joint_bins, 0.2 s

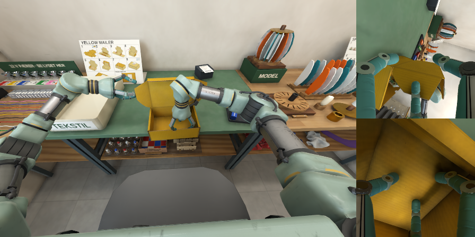R joints 77 18 -79 93 -143 120 30, 499 -42 836, 1 0 -100, -100 -5 -1, 67, tips 0 -42 146, 39 24 145, -32 19 145. L joints 59 46 -45 80 -81 71 -32, 620 188 984, 32 -88 -36, 73 -1 68, 68, tips 0 43 147, 37 -21 147, -35 -20 146. Torso joints 295. Base. Camera 101 -3 1329, 67 -4 -74, -6 -100 0

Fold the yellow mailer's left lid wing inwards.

128 128 128 128 128 128 128 124 128 128 128 128 128 128 128 128 128 121 134 130 152 125 115 148 125 128 128 128 128 128 128 128 128 128 128 128 128 128
